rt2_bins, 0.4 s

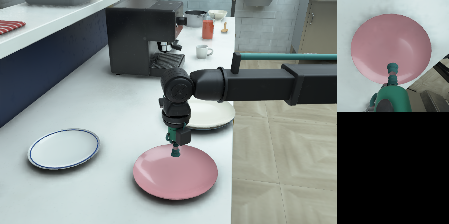R 376 695 59, 0 0 -100, 0 -100 0, 40. Camera -136 1064 531, 73 -49 -48, -56 -83 0

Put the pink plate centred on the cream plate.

0 124 133 120 128 128 128 0
